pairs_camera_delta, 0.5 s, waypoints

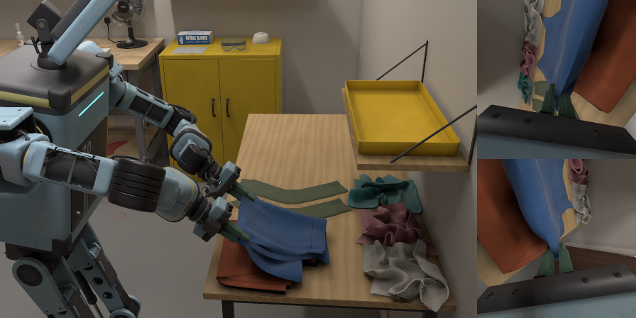R 12 212 1341, 80 57 19, 59 -69 -42, 10. L 32 120 1525, 80 57 18, -59 69 42, 8. Base. Camera 1717, -4 -89 -45

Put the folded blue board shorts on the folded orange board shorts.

R: position x=-24 y=+30 z=+18 rotation rx=-0.1 ry=+1.2 rz=-2.4 grip=-4 | L: position x=-23 y=+30 z=+18 rotation rx=-0.4 ry=+1.3 rz=-2.7 grip=-3 | base forward=+0 left=+0 turn_left=+0.0
